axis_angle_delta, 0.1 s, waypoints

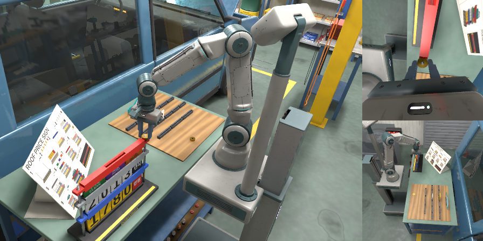R 352 244 1127, 0 0 -100, 98 21 0, 29. Base. Camera -256 1067 1905, 40 -72 -56, -84 -53 9

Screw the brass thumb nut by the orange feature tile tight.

position: 0.0 0.0 0.0; rotation: 0.00 0.00 -1.00 29.4; gripper: 0.0
base: 0.0 0.0 0.0
